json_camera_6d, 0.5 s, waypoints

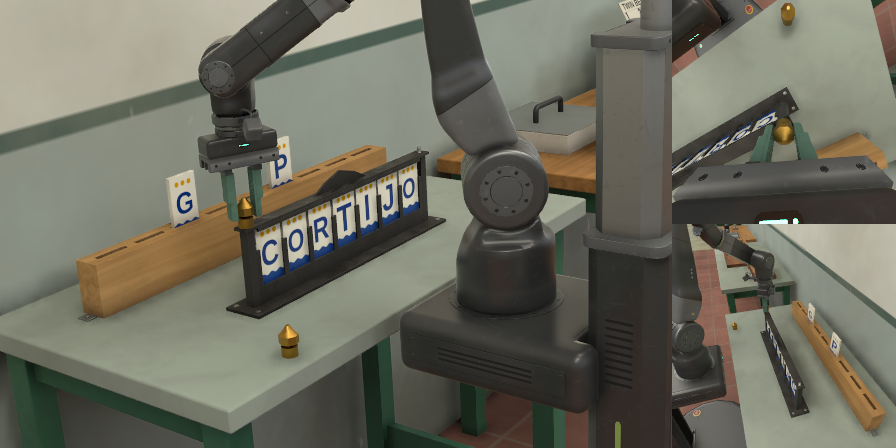R -139 -21 1698, 7 95 32, -89 20 -41, 28. Base. Camera 671, -7 -95 -32
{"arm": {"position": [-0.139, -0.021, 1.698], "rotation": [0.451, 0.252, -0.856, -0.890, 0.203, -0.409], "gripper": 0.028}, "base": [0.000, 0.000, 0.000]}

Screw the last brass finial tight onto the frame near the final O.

{"arm": {"position": [-0.138, -0.023, 1.698], "rotation": [0.415, 0.259, -0.872, -0.907, 0.192, -0.375], "gripper": 0.044}, "base": [0.000, 0.000, 0.000]}
